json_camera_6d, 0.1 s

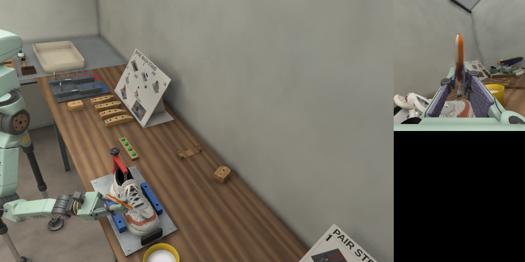R -246 242 889, 93 -12 -34, -13 76 -64, 12. Base. Camera 916, 13 -78 -61
{"arm": {"position": [-0.246, 0.242, 0.889], "rotation": [-0.338, -0.638, -0.692, -0.132, 0.760, -0.636], "gripper": 0.012}, "base": [0.000, 0.000, 0.000]}

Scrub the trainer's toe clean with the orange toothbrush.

{"arm": {"position": [-0.262, 0.226, 0.899], "rotation": [-0.342, -0.637, -0.691, -0.136, 0.761, -0.634], "gripper": 0.001}, "base": [0.000, 0.000, 0.000]}
